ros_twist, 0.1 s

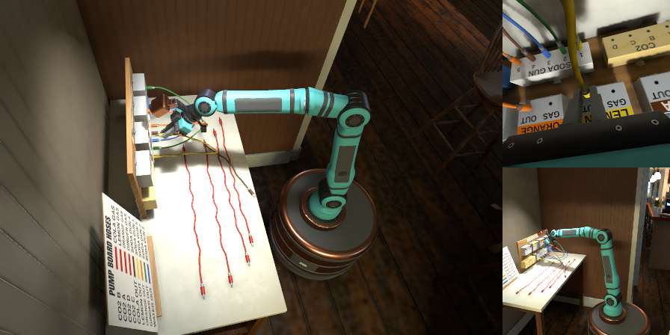R 849 -244 220, 74 -6 -67, 8 100 0, 13. Camera 907 649 1229, -28 -52 -81, -94 31 12

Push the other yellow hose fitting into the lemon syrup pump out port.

twist: {linear: {x: 0.000, y: 0.000, z: 0.000}, angular: {x: 0.00, y: 0.00, z: 0.00}}
gripper: {position: 0.000}
